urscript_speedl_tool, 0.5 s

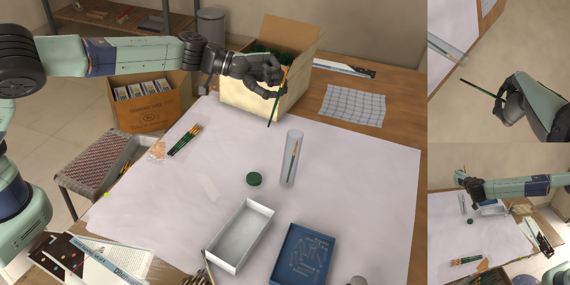R 149 455 681, 59 21 -78, 79 6 61, 0, tips 17 36 106, 19 54 108, 7 45 63, -10 43 55, -22 42 51. Camera 781, -1 66 75, 100 1 0

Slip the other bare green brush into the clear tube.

speedl(in_tool([0.008, 0.094, 0.039, 0.07, -0.31, 0.08]), a=5)
rq_move(255)
set_thumb([0.000, 0.000, 0.000])
set_index([0.000, 0.000, 0.000])
set_middle([0.000, 0.000, 0.000])
set_ring([0.000, 0.000, 0.000])
set_little([0.000, 0.000, 0.000])
